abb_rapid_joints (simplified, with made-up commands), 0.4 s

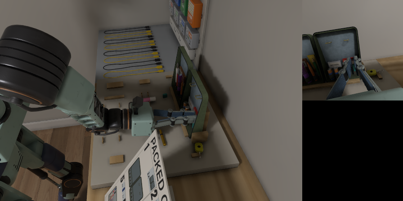R joints 38 67 32 129 -17 -85 141, 618 -29 107, 99 -2 -12, -1 -99 12, 11. Torso joints 408. Base. Camera 449 -481 618, 8 73 -68, 99 -15 -4
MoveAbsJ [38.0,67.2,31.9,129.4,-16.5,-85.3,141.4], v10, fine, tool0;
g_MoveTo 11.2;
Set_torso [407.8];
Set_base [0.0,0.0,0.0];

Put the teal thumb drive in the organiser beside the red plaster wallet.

MoveAbsJ [39.6,67.6,32.5,128.8,-17.0,-82.2,144.4], v30, fine, tool0;
g_MoveTo 7.8;
Set_base [0.0,-0.1,0.0];
